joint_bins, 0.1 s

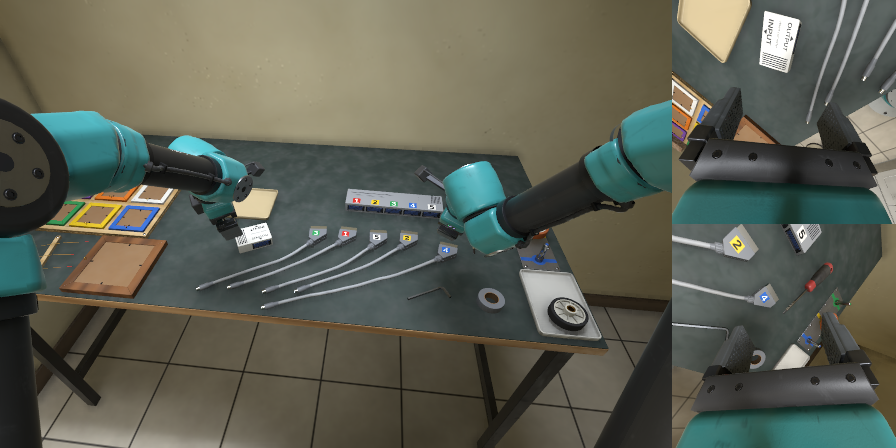R joints 16 19 130 -120 27 49, 578 -414 984, 53 -30 -79, 50 -65 58, 84. L joints -18 43 96 -36 31 -36, 720 74 965, 33 -11 -94, -94 -18 -30, 94. Camera 51 -19 1508, 72 -17 -67, -23 -97 0

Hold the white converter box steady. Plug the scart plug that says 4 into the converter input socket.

128 132 126 139 128 143 171 127 132 127 120 129 165 255
